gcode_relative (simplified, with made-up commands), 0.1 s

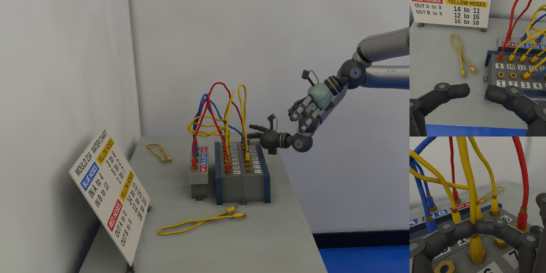R 811 -95 153, 95 -31 -4, -31 -95 -1, 0, tips 0 -13 130, 23 78 145, 0 3 132, -23 77 145. L 622 191 313, 80 16 -58, 20 -98 0, 17, tips 0 18 129, 23 -101 131, 0 -17 131, -23 -101 131. Base. Camera 543 1694 726, 22 -93 -30, -98 -21 -5

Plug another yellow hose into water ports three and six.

T1 G91 G1 X0.1 Y-0.1 Z9.9 A0.0 B0.0 C0.0 S0.3
T1 M100 (thumb) 0.0 -1.7 1.8
T1 M100 (index) 0.0 2.7 -0.9
T1 M100 (middle) 0.0 3.1 3.9
T1 M100 (ring) 0.0 3.6 -1.6
T2 G91 G1 X0.3 Y0.0 Z-0.2 A0.0 B0.0 C0.0 S17.2
